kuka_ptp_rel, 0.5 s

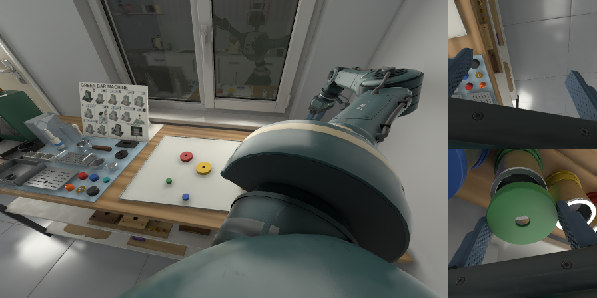R joints 67 118 -92 46 119 -76 -47, 23 -819 161, 12 -7 -99, 48 88 -1, 76. L joints 121 13 -99 73 -60 97 -121, 480 32 352, 0 0 -100, 0 100 0, 110. Torso joints 320. Base. Head -60 40. Camera 72 -73 517, 38 -66 -64, -87 -50 0

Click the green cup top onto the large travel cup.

R: PTP_REL {A1 1.45, A2 1.95, A3 -2.13, A4 2.64, A5 -0.03, A6 1.39, A7 0.08}
R: GRIP(65.4)
